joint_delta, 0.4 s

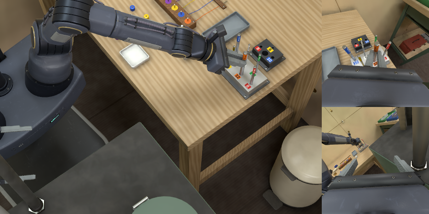R joints -12 -12 -12 128 66 45 96, 384 -94 238, 51 81 -28, 71 -58 -39, 110. L joints -27 39 -74 98 2 3 24, 532 549 110, 51 64 -58, 78 -62 -1, 11. Torso joints 423. Camera 990 -159 1383, -36 30 -88, 70 72 -4

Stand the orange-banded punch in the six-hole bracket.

L503501502502501496500489
